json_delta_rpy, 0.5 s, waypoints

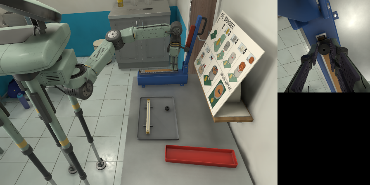R 777 264 122, 1 1 -100, -40 -92 -1, 24. Base. Camera 554 -779 778, -2 77 -63, 100 -4 -8

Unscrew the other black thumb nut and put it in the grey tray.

{"arm": {"position": {"x": -1.0, "y": 0.0, "z": 0.0}, "rotation": {"roll": -0.2, "pitch": 0.2, "yaw": -34.8}, "grip": 0.32}, "base": {"forward": 0.0, "left": -0.1, "turn_left": 0.0}}
